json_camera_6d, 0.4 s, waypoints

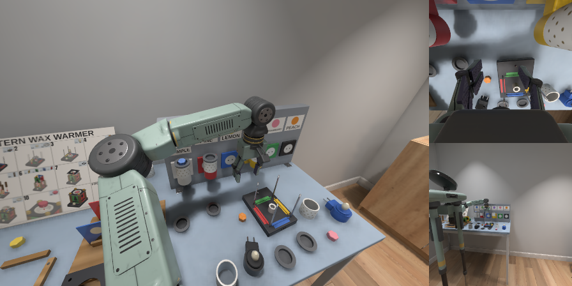R 121 114 539, -1 84 55, 96 -15 25, 72. Base. Camera 499, 0 -86 -51
{"arm": {"position": [0.121, 0.114, 0.539], "rotation": [-0.296, -0.526, 0.797, 0.955, -0.152, 0.254], "gripper": 0.072}, "base": [0.000, 0.000, 0.000]}

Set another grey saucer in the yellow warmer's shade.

{"arm": {"position": [-0.002, 0.213, 0.519], "rotation": [-0.303, -0.525, 0.795, 0.953, -0.155, 0.261], "gripper": 0.072}, "base": [0.000, 0.000, 0.000]}
